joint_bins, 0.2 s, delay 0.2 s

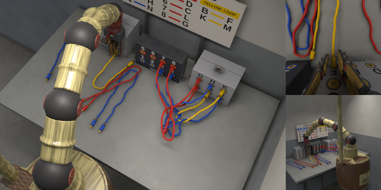R joints -18 50 13 66 0 51 16, 734 227 65, -2 0 -100, -3 100 0, 26. Torso joints 261. Base. Camera -112 -385 1450, 44 23 -87, 50 -86 2

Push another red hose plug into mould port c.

126 107 131 145 128 128 101 50 128 128 128 128
